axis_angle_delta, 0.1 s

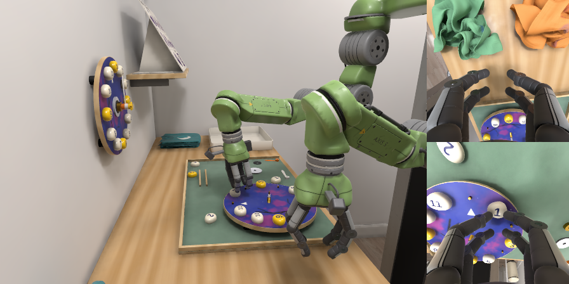R 517 -32 74, -17 -3 -99, 18 -98 0, 17, tips 18 -16 147, 18 17 147, -18 15 147, -18 -15 147. L 431 339 123, 0 0 -100, 98 -18 0, 29, tips 19 23 147, 18 -23 146, -18 -23 146, -18 22 146. Base. Camera 643 784 463, -5 -96 -29, -100 6 -2

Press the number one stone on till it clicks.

right position: 0.0 0.0 -0.2; rotation: -0.96 -0.24 0.16 0.1; gripper: 1.1; thumb: 0.0 0.3 -0.1; index: 0.0 -0.4 -0.2; middle: 0.0 -0.5 -0.2; ring: 0.0 0.5 -0.2
left position: 0.0 0.0 0.0; rotation: 1.00 0.06 -0.07 0.1; gripper: 2.9; thumb: 0.0 -0.1 0.0; index: 0.0 0.0 0.0; middle: 0.0 0.0 0.0; ring: 0.0 0.0 0.0
base: 0.0 0.0 0.0
